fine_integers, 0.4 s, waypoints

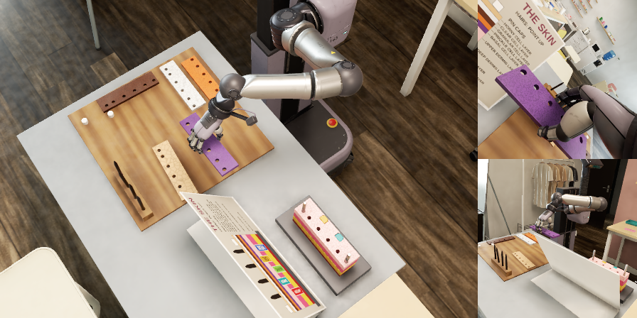R 216 -547 226, 0 0 -100, 1 -100 0, 50, tips 13 8 105, 18 69 105, 3 70 105, -11 70 102. Base. Camera 865 -874 1576, -37 24 -90, 58 81 -2
21551,-54653,22594,31378,197,36,4955,1263,761,10462,1770,6946,10542,328,7006,10525,-1074,7014,10228,0,0,0

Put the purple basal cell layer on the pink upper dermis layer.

34599,-45627,22209,31455,280,26,3493,1300,3368,10054,1730,5531,10347,325,6336,10411,-1026,6614,10190,0,-3,1
